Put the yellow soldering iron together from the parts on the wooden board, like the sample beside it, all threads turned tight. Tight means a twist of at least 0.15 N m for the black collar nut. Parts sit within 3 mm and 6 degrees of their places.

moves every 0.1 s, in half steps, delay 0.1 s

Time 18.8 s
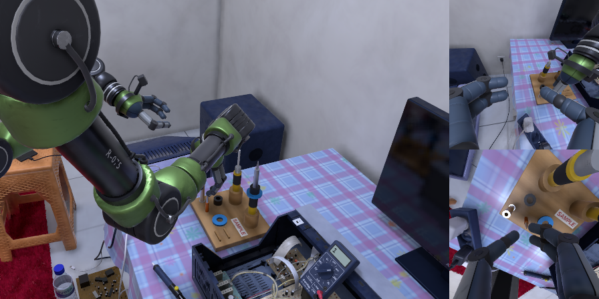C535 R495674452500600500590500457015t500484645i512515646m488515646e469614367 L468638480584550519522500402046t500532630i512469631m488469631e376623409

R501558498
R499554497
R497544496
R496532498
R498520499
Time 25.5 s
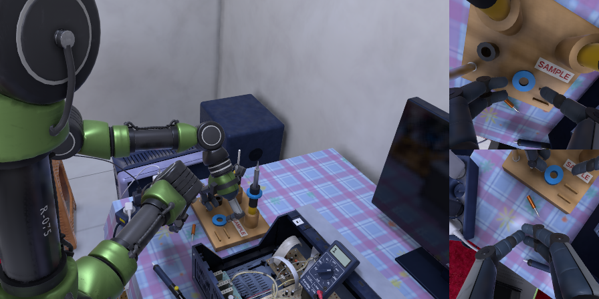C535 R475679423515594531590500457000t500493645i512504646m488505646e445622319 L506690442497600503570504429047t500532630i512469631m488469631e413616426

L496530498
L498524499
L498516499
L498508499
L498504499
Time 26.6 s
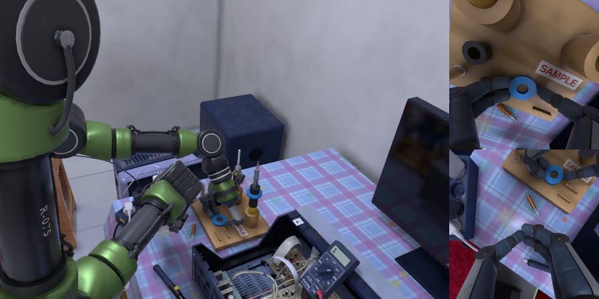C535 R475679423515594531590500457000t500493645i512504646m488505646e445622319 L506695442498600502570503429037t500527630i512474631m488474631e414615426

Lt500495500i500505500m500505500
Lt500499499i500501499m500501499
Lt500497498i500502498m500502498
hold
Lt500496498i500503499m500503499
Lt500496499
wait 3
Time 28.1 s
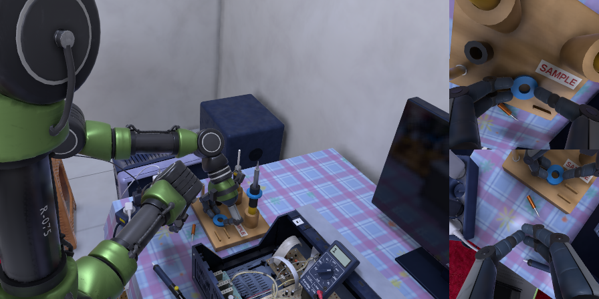C535 R475679423515594531590500457000t500493645i512504646m488505646e445622319 L506695442498600502570503429029t500523629i512477630m488477630e414616426

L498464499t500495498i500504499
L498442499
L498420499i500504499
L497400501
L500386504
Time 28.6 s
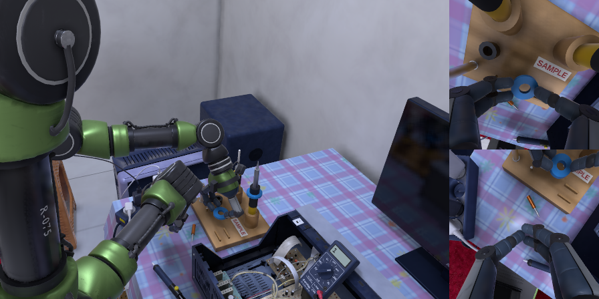C535 R475679423514594531590500457000t500493645i512504646m488505646e445622319 L506686442498600502570503429029t500523629i512477631m488477631e412616426

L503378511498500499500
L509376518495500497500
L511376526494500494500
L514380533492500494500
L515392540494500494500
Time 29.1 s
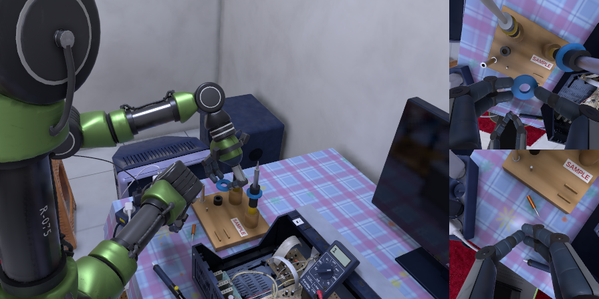C535 R475679423514594531590500457000t500493645i512504646m488505646e445622319 L507662445500600500571500429029t500523629i512477631m488477631e413616427

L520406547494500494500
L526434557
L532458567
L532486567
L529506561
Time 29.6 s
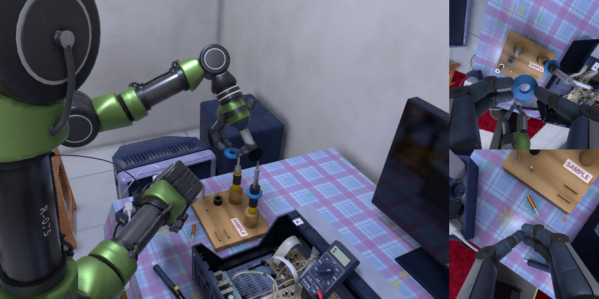C535 R475679423515594531590500457000t500493645i512504646m488505646e445622319 L512644455503600497570495429029t500523629i512477631m488477631e420611434

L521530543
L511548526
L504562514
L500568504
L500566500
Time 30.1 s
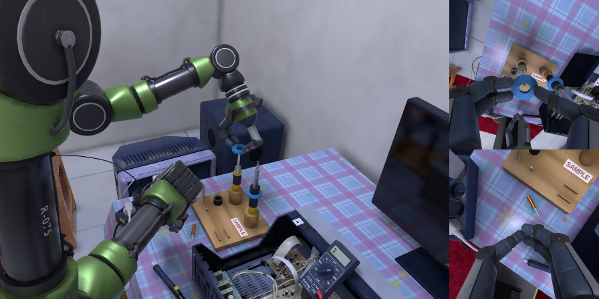C535 R475679423515594530590500457000t500493645i512504646m488505646e445622319 L517650464503600496570495429029t500523629i512477631m488477631e425608438

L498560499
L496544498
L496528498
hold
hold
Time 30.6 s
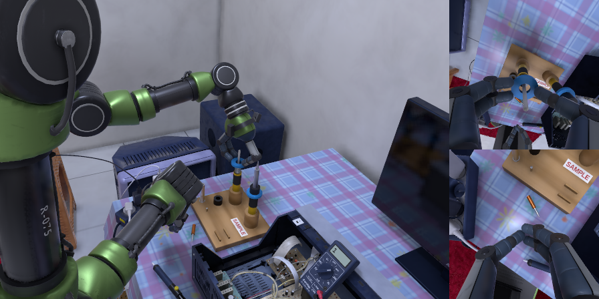C535 R475679423515594530590500457000t500493645i512504646m488505646e445622319 L517660464503600496570495429029t500523629i512477631m488477631e424608438

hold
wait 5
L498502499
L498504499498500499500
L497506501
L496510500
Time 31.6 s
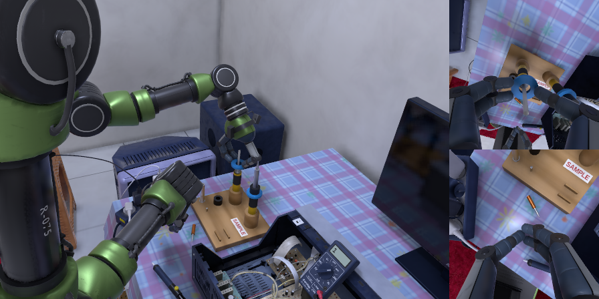C535 R475679423515594531590500457000t500493645i512504646m488505646e445622319 L517662464503600496570495429029t500523629i512477631m488477631e424608438

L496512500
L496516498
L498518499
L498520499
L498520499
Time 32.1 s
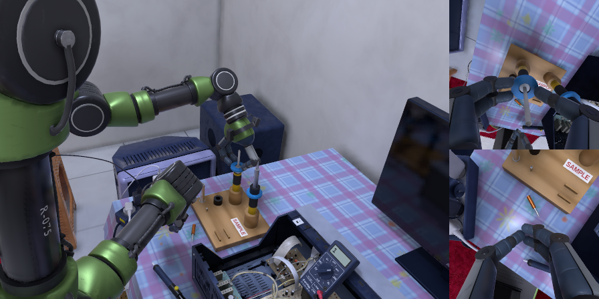C535 R475679423515594531590500457000t500493645i512504646m488505646e445622319 L517664464504600496570495429029t500523629i512477631m488477631e424608438

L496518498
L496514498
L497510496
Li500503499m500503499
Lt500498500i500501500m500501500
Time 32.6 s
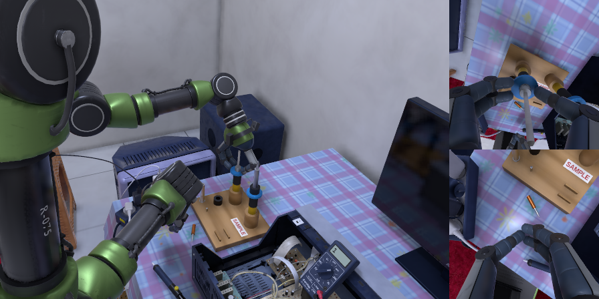C535 R475679423515594531590500457000t500493645i512504646m488505646e445622319 L517668464504600496570494429029t500523629i512477631m488477631e424608438

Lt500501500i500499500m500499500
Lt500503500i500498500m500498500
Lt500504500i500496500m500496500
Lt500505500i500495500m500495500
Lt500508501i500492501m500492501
